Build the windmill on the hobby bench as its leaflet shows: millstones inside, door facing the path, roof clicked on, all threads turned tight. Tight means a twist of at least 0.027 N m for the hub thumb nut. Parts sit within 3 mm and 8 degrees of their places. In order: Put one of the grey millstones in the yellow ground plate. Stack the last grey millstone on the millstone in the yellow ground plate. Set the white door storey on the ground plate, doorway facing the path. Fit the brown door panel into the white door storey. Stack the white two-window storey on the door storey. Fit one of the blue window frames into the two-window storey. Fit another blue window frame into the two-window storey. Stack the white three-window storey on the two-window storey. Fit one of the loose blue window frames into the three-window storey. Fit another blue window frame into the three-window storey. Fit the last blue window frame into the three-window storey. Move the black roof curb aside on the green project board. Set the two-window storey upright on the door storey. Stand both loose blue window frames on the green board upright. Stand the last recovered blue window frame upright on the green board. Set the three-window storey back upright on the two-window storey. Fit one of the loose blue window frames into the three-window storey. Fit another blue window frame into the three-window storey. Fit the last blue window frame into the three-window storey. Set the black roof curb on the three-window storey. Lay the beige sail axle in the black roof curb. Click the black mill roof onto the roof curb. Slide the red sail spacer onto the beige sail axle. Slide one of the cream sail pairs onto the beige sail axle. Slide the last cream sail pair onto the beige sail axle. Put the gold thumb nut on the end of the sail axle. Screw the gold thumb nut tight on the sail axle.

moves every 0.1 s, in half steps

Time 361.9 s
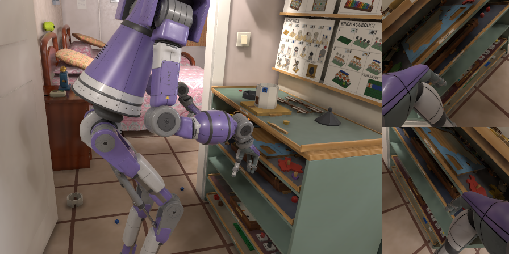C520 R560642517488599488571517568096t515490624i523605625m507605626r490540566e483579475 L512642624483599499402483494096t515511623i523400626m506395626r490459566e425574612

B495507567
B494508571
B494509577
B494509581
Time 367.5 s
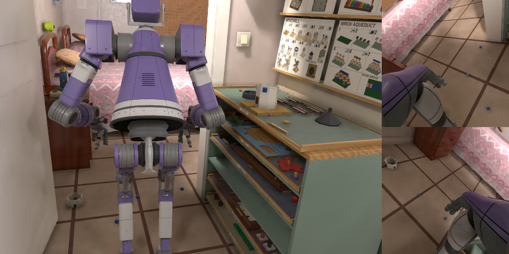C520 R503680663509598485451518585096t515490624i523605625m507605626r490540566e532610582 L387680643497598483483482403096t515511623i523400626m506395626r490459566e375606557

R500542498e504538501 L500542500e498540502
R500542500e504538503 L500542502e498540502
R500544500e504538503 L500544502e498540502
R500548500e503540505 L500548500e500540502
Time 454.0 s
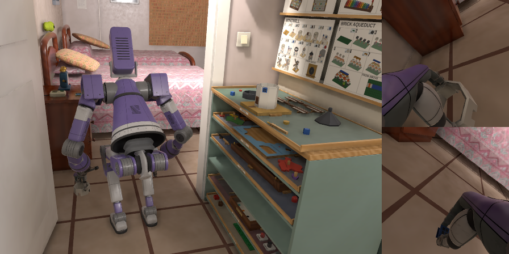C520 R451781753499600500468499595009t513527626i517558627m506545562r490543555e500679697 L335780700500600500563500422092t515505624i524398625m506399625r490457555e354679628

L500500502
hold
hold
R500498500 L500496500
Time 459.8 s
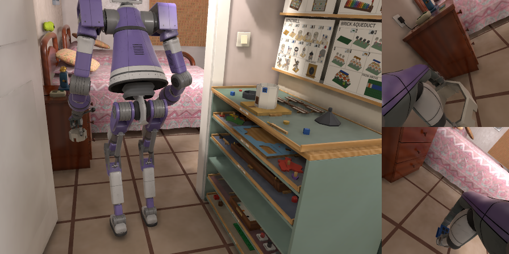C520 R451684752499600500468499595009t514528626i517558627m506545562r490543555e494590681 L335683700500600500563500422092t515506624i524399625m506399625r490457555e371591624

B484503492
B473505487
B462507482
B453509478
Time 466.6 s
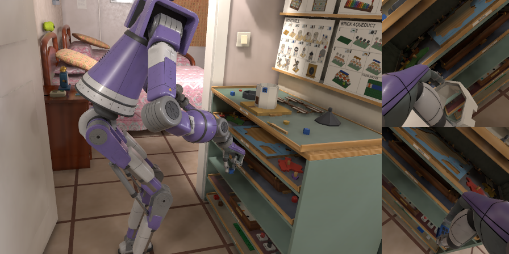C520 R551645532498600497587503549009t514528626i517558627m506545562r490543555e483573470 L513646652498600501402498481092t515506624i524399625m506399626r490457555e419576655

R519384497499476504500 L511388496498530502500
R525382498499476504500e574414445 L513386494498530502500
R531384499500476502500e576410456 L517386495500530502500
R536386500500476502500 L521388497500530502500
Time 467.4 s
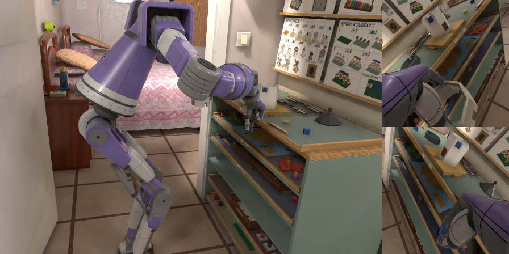C520 R565602533497600495566505575009t514528626i517558627m506545562r490543555e509542456 L521603650498600501402497520092t515506624i524399625m506399626r490457555e430547685

R569406511504476499500 L544394505498526500500
R576410519504476499500 L549396508498526498500
R581416524504474499500 L555400511498526498500
R583426526504472499500 L559404512498526498500
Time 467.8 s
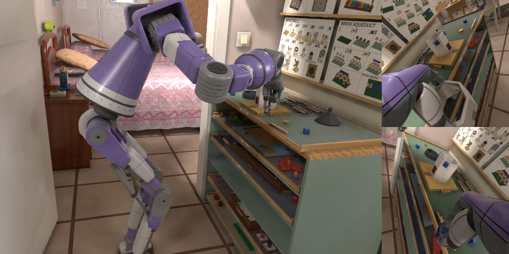C520 R580583536499600498551502586009t514528626i517558627m506545562r490543555e520545462 L530582651498600501407498538092t515506624i524399625m506399626r490457555e441542690

R577440525504472499500 L566406515498526498500
R565456523502474498500 L568412515498526498500
R538476514500484498500 L562428514500528498500
R513490506 L551444512500528498500
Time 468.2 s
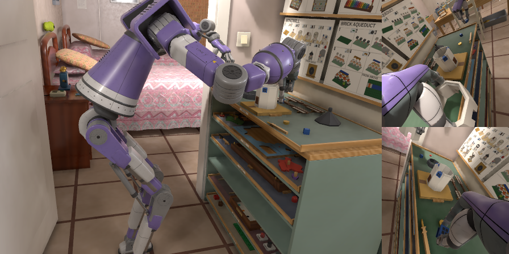C520 R593573541500600500535500594009t514528626i517558627m506545562r490543555e532548474 L545563655500600500418500558092t515506624i524399625m506399626r490457555e460546689

L529468507500518498500
hold
hold
hold
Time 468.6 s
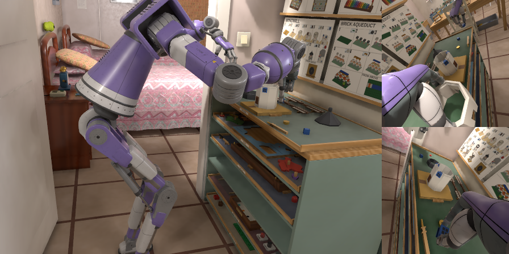C520 R593573541500600500536500593009t514528626i517558627m506545562r490543555e532548474 L547560655500600500421500562092t515506624i524399625m506399626r490457555e467546688

hold
hold
B503498500
B514493500
B528486500
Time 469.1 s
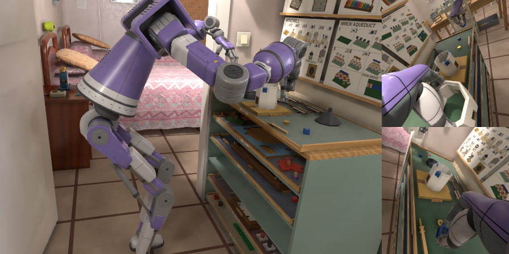C520 R596572540501600500536500593009t514528626i517558627m506545562r490543555e534548474 L550560655501600500421501561092t515506624i524399625m506399626r490457555e469546687

B541480501
B549476501
B551475500
B549476500
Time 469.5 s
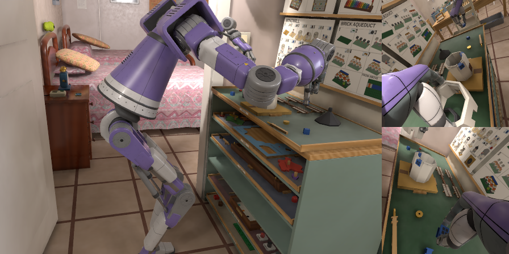C520 R619573536500600500536500593009t514528626i517558627m506545562r490543555e555548471 L573560651500600500421500561092t515506624i524399625m506399626r490457555e489546684

B539480500
B526487500
L494496501
hold
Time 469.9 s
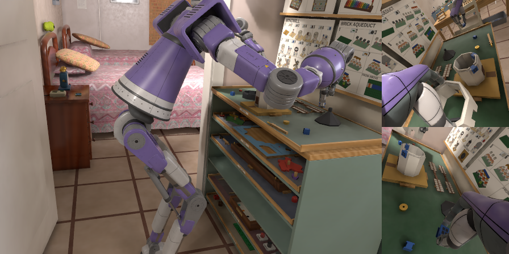C520 R630574535500600500536500593009t514528626i517558627m506545562r490543555e569548468 L584561649500600500421500561092t515506624i524399625m506399626r490457555e503546682

hold
hold
hold
hold
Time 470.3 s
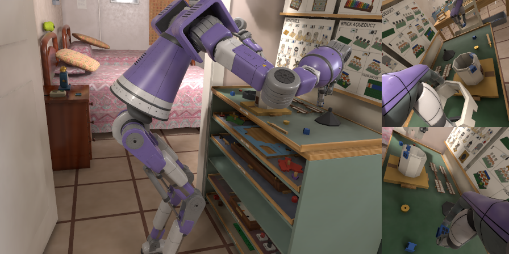C520 R629573535500600500536500593009t514528626i517558627m506545562r490543555e568548469 L583560650500600500421500561092t515506624i524399625m506399626r490457555e502546682

hold
hold
R508516501502482498500
R518534501505464497500
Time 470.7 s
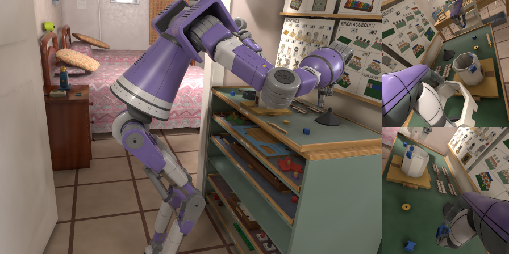C520 R630575535501600501528499596009t514528626i517558627m506545562r490543555e568548469 L583560650500600500421500561092t515506624i524399625m506399626r490457555e502546682

R527550507505450497500
R533558508504444499500
R535560510506442503500
R533562509505442505500
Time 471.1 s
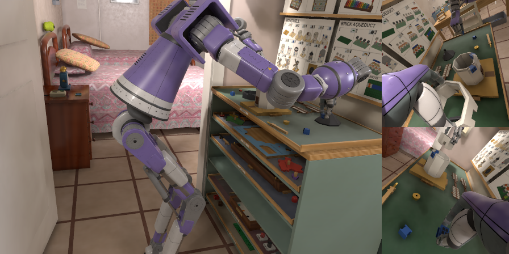C520 R637587537499600506488494599009t514528626i517558627m506545562r490543555e576551481 L583560650500600500421500561092t515506624i524399625m506399626r490457555e502546682

R523556508503450505500
R515552505501462504500
R508548501500478502500 Lt501484503i499510503
R502542500
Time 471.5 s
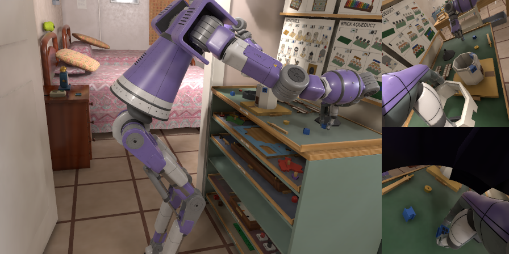C520 R639598538494600507466492594009t514528626i517558627m506545562r490543555e584550496 L583560650500600500421500561093t515506624i524398625m506399626r490457555e502546682

R500534498
R500520498
R500510500
hold
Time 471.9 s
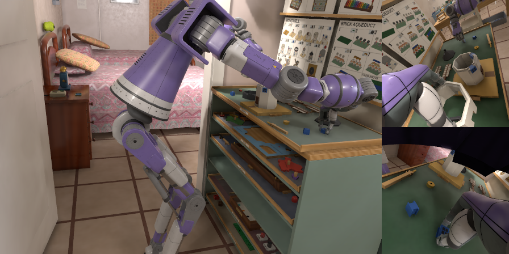C520 R640601538495600506466493594009t514528626i517558627m506545562r490543555e584551497 L583560650500600500421500561093t515507624i524398626m506400626r490457555e502546682

hold
R500502500t501508499i500492498
Rt500501500i500499500
Rt500499500i500501500
Rt500498500i501501500
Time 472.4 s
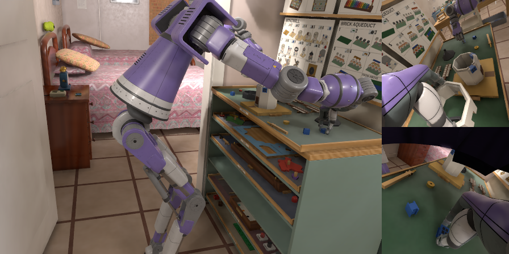C520 R639601538495600506466493594011t514527626i516560627m506545562r490543555e584551497 L583560650500600500421500561093t515507624i524398626m506400626r490457555e502546682

R501504496t500497499i500501499
R501500494t500496499i500502499
R501484494t500492499i499509498m500499504r500499504
R502466498500502498500t501488499i499514498r500497506
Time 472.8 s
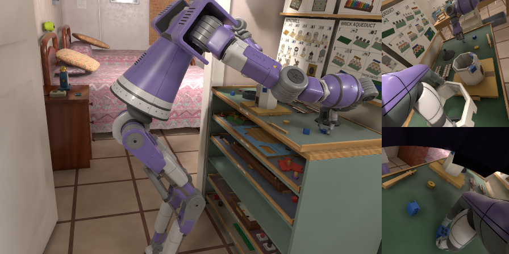C520 R640601537495600506466493594016t514523625i516563626m506545563r490542556e584551497 L583560650500600500421500561093t515507624i524398626m506400626r490457555e502546682

R500468500495516491500t501494499i499510499m500499508r500497507
R498480502490534484500t501500500m500500506r500499506
R496492501487546478500t500504500i499500500m500500506r500500504
R495494503488552474500i500499500m500500504r500501503
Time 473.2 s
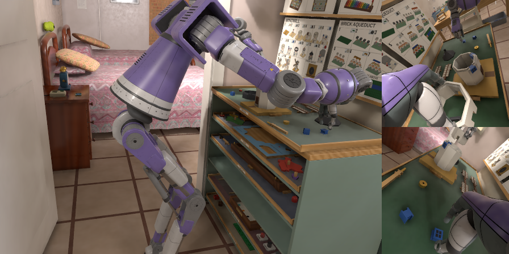C520 R640596537506600499485502599025t515519624i515574625m506544571r490540564e577554486 L583560650500600500421500561093t515507624i524398626m506400626r490457555e502546682

R495496505486554471500t500502500m500500502r500500502
R495496507486554471500m500500502
R495498507488552474500
R497500506488552474500
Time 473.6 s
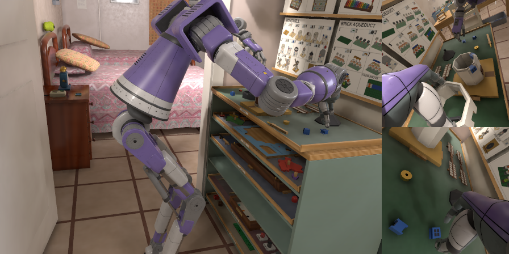C520 R640595537522596483525511596023t515521624i515573625m506544574r490540566e569556476 L583560650500600500421500561093t515507624i524398626m506400626r490457555e502546682

R497500506486552473500
R499500506486552473500
R499500508486552473500
R501500506486554471500
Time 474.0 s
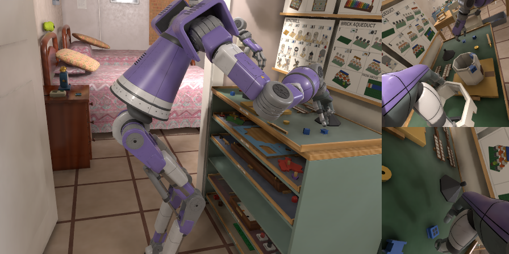C520 R640595538530588464561511579022t515521624i515573625m506544574r490540566e567561478 L583560650500600500421500561093t515507624i524398626m506400626r490457555e502546682

R501500506485554471500
R501500506484552473500
R501500506486550475500
R499502504487544478500e511520557
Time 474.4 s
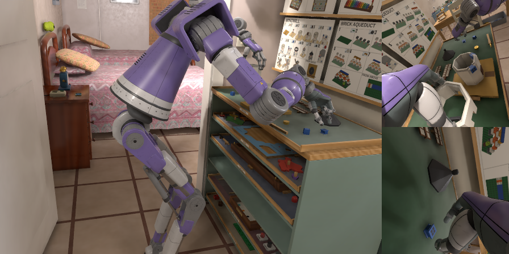C520 R640594538529578445586503550022t515521624i515573625m506544574r490540566e568568489 L583560650500600500421500561093t515507624i524398626m506400626r490457555e502546682

R500500502490528486500
hold
hold
R500502500
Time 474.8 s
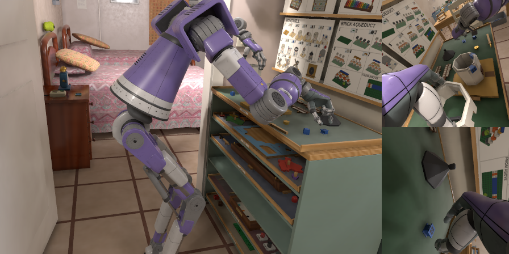C520 R640594538527574438592499539022t515521624i515573625m506544574r490540566e569569494 L583560650500600500421500561093t515507624i524398626m506400626r490457555e502546682

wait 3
R500502500
hold
Lt500483502
hold
hold
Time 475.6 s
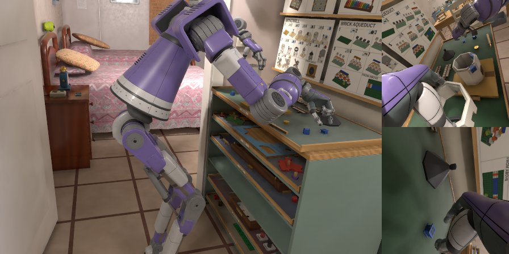C520 R640595538527574438592500539022t515521624i515573625m506544574r490540566e569569494 L583560650500600500421500561093t515507624i524398626m506400626r490457555e502546682

R500520498t500501500i500501500
R499538496t500505499i500496499m500500499r500500499
R498542498500502502500t500502500i500499500m500499500r500501500
R498534498t500502500i500499500m500499500r500501500
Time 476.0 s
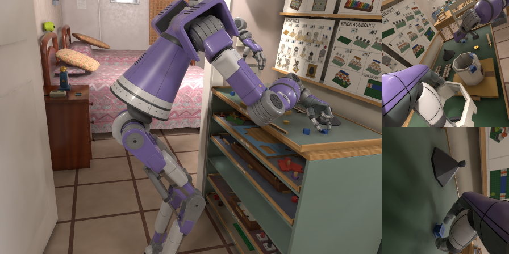C520 R639601538525574438592500538019t515524624i515572625m506543574r490540566e567571494 L583560650500600500421500561093t515507624i524398626m506400626r490457555e502546682

R500520500t500505500i500496500m500500499r500500499
Rt500499500i500501500m500501500r500499500
Rt500504500i500497500
Rt501507499i501492499m500500497r500500497
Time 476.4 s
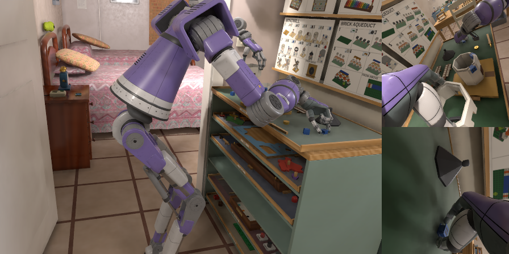C520 R639603538526574438592500538016t514526624i515571625m506544574r490540566e566572494 L583560650500600500421500561093t515507624i524398626m506400626r490457555e502546682

Rt501509498i501491499
Rt501508498i501491498
R500500498502500500500t501506499i501493499m500500497r500500497
R500486498504500501500m500500497
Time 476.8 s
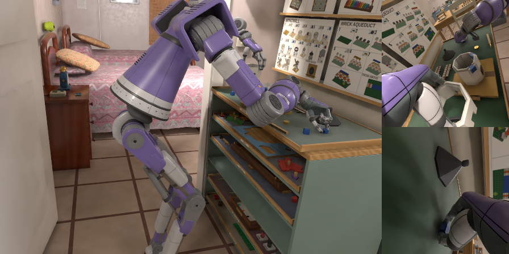C520 R639603538525575439592500538005t515533623i516563624m506543569r490540561e566572494 L583560650500600500421500561093t515507624i524398626m506400626r490457555e502546682

R500474498510502502500t500503500i500497500m500500497r500500497
R503472496528508503500t500501500i500499500m500500497r500501497
R503480492546514506500i499500500m500501498r500501498
R502488490555516509500i500499500m500501500r500501500
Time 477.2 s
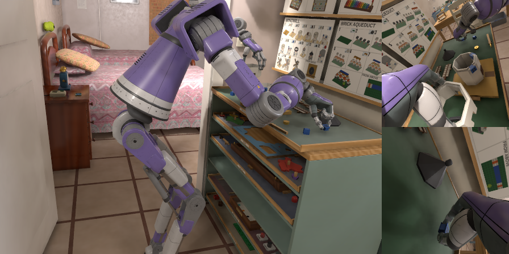C520 R640598538520588456595495532006t515533623i516564625m506544566r490541558e565571491 L583560650500600500421500561093t515507624i524398626m506400626r490457555e502546682

R504490490559516510500e478500464
R504492488560516508500i500498500
R504494488560516508500m500500501r500500501
R502498488560516508500
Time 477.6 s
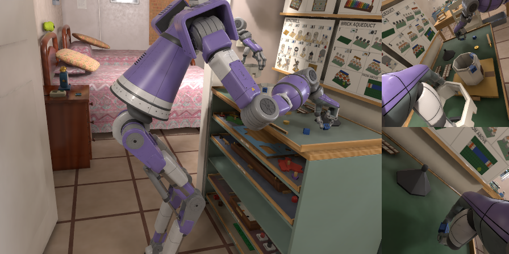C520 R640597537511599495598490517006t515533623i515564625m506544567r490542559e560572484 L583560650500600500421500561093t515507624i524398626m506400626r490457555e502546682

R502498488558516507500t500502500i500497499
R502500488560516508500m500500501
R502502488560516508500
R500504488560516508500
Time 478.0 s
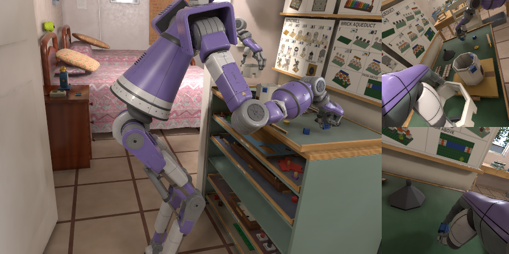C520 R640597536508594532600491503006t515533624i515563625m507544567r490542560e551575480 L583560650500600500421500561093t515507624i524398626m506400626r490457555e502546682

R500506490558516507500
R502508490557516509500
R501512492553516509500
R499518494540512505500
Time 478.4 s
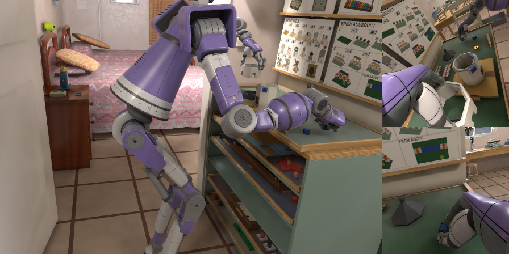C520 R640598536509572569599500488006t515533624i515563625m507544568r490542560e543579480 L583560650500600500421500561093t515507624i524398626m506400626r490457555e502546682

R499522496522506502500
R500514500510502502500
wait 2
R500502500
R500500500498500500500
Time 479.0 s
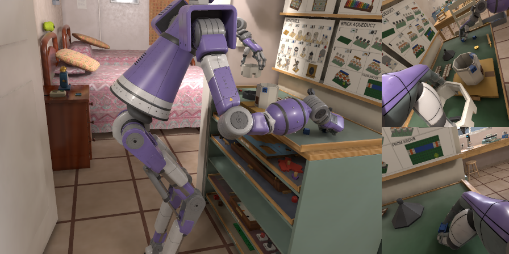C520 R640600536509567574599501486006t515533624i515563625m507544568r490542560e541581481 L583560650500600500421500561093t515507624i524398626m506400626r490457555e502546682

R500492502486496498500
R501484504472492495500
R503482507459488491500
R505488509449484490500
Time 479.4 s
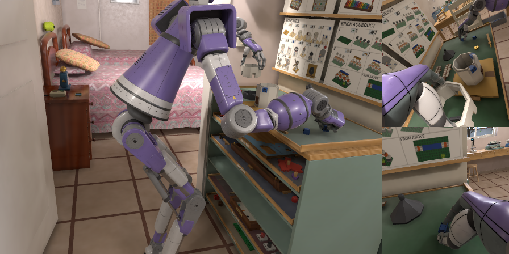C520 R640598536508579561600496492006t515533624i515563625m507544568r490542560e544579480 L583560650500600500421500561093t515507624i524398626m506400626r490457555e502546682

R505490509445482491500
R505492509445482491500t500504499
R505494509443482491500t499503499
R504496511443484491500
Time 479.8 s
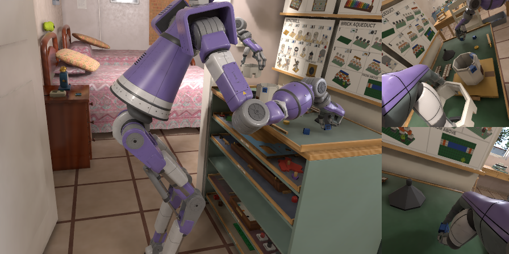C520 R641598537509596527599489508005t515534624i515563625m507544568r490542560e553574480 L583560650500600500421500561093t515507624i524398626m506400626r490457555e502546682

R504496513443484489500 Li499509502
R504498513443482489500t501502500
R504502513445482491500
R504504511445482491500
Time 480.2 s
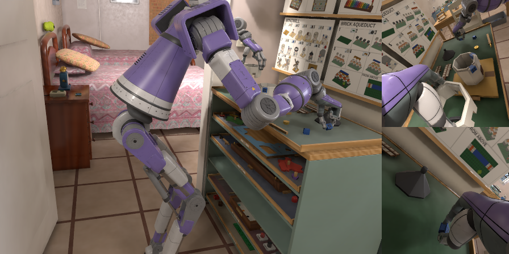C520 R643598537515598487596488524005t515533624i515563625m507544568r490542560e561571485 L583560650500600500421500561093t515507624i523398625m506400626r490457555e502546682

R502504511443482491500
R502506511445484491500
R500508510445484491500
R501512508451484492500
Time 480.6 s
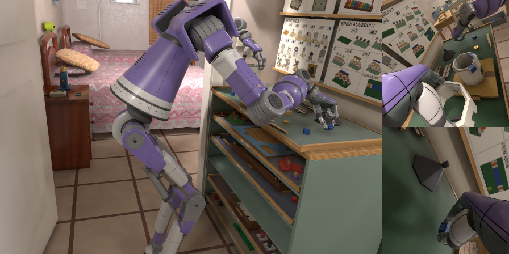C520 R643598538525584452592495539005t515533624i515563625m507544568r490542560e566570491 L583560650500600500421500561093t515507624i523398625m506400626r490457555e502546682

R499516506465488492500
R499522504481494495500
R500520502494498499500
R500516500
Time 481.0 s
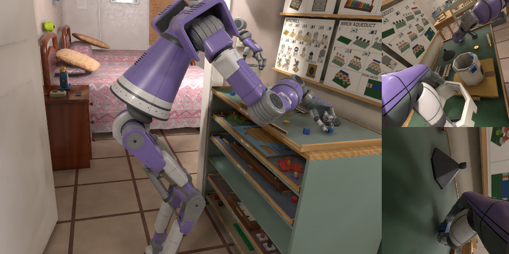C520 R644602538530574440589500545005t515533624i515563625m507544568r490542560e567571494 L583560650500600500421500561093t515507624i523398625m506400626r490457555e502546682

hold
hold
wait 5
Rt500502500i500499500
Rt500499500i500499500
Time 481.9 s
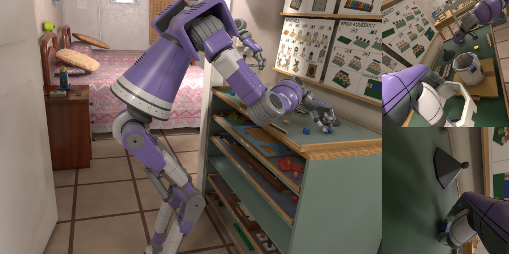C520 R644603538530574440589500545005t515533624i515564625m507544568r490542560e567571493 L583560650500600500421500561093t515507624i523398625m506400626r490457555e502546682

Ri500501500
Rt500498500i500502500
Rt500498500i500503500
Rt500497500i500503500
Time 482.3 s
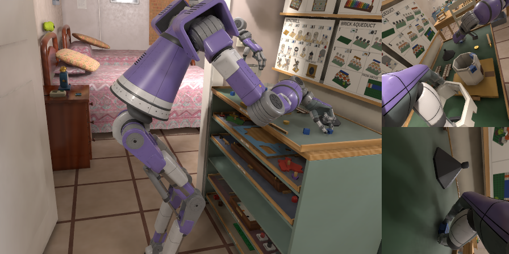C520 R644603538530574440589500545009t515531624i515566625m507544568r490542560e567571493 L583560650500600500421500561093t515507624i523398625m506400626r490457555e502546682

Rt500492500i500505500m500500502r500499502
Ri500503500r500499504
Ri500502500m500501503r500499505
Rt501497500i500501500m500500504
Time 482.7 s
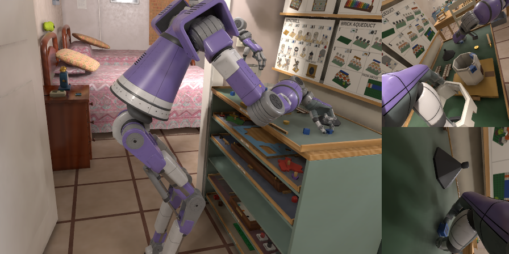C520 R644603538530574440589500545018t515524624i515570625m507544570r490540563e567571493 L583560650500600500421500561093t515507624i523398625m506400626r490457555e502546682

Rm500500502r500500503
Rt500499500m500500502
R500498498510502504500m500500502
R503492496524502512500
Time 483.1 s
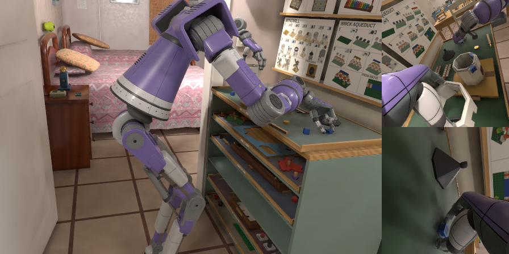C520 R644602538529577443590499544019t515523624i515571625m507544573r490540566e567571493 L583560650500600500421500561093t515507624i523398625m506400626r490457555e502546682

R505490493539500519500
R506490489551500525500e496484461
R506494487554500527500e495482459
R506494489556502528500
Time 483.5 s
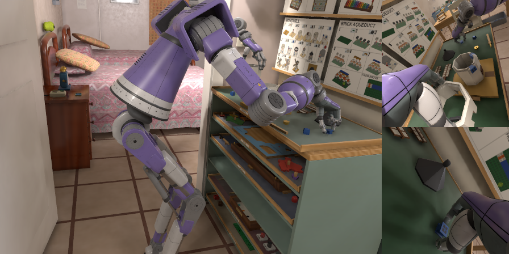C520 R644601537513596474590499544019t515523624i515571625m507544574r490540566e566568486 L583560650500600500421500561093t515507624i523398625m506400626r490457555e502546682

R506496489558502528500
R506500489558502528500
R508500487558502528500
R506502487558502528500
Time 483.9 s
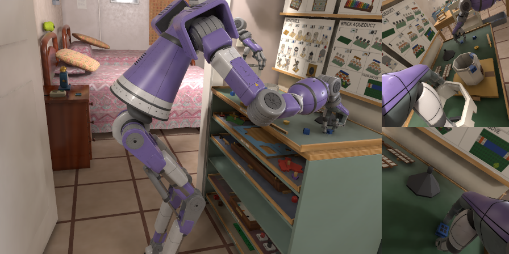C520 R645601537493599516591499542019t515523624i515571625m507544574r490540566e563567481 L583560650500600500421500561093t515507624i523398625m506400626r490457555e502546682

R506502489558502528500
R506506491558500528500
R506510491555500525500
R503512492547502522500
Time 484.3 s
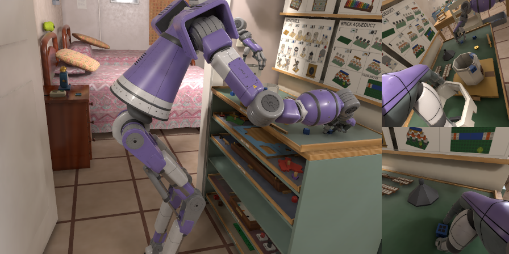C520 R645602536477582553591499541019t515523624i515571625m507544574r490540566e563568482 L583560650500600500421500561093t515507624i523398625m506400626r490457555e502546682

R501510496534502516500
R500508500
hold
R500504502
hold
Rt499504500i500497500
